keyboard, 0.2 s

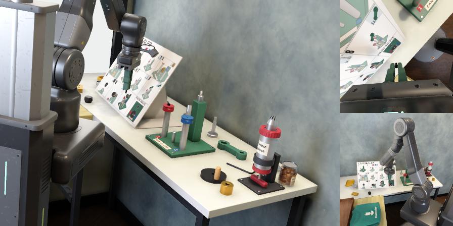R -87 502 1691, -1 100 0, -26 0 -97, 8. Base. Camera 642, 5 33 94, 99 -14 0

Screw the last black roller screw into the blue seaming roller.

> d29 r8 s38 e3 x8
